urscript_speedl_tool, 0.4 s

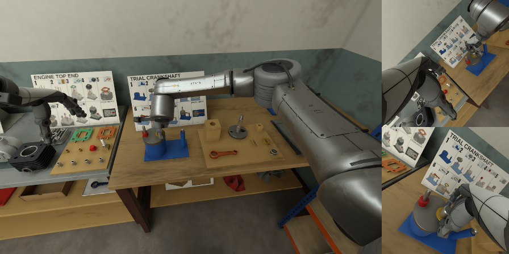R -140 507 531, -8 100 -1, -14 0 99, 20, tips 15 25 123, 18 74 124, 7 48 73, -11 45 65. L -359 307 348, 0 100 0, -15 0 -99, 104, tips 9 10 133, 25 -112 135, 6 -113 135, -11 -113 131. Base. Camera 631, 0 66 75, 100 0 0

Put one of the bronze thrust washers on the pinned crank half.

speedl(in_tool([-0.001, 0.000, 0.005, 0.00, 0.00, 0.00]), a=5) # right
rq_move(243) # right
set_thumb([0.000, 0.000, 0.000]) # right
set_index([0.000, 0.000, 0.000]) # right
set_middle([0.000, 0.000, 0.000]) # right
set_ring([0.000, 0.000, 0.000]) # right
speedl(in_tool([0.000, 0.000, 0.000, 0.00, 0.00, 0.00]), a=5) # left
rq_move(0) # left
set_thumb([0.000, 0.000, 0.000]) # left
set_index([0.000, 0.000, 0.000]) # left
set_middle([0.000, 0.000, 0.000]) # left
set_ring([0.000, 0.000, 0.000]) # left
set_base([0.000, 0.000, 0.000])
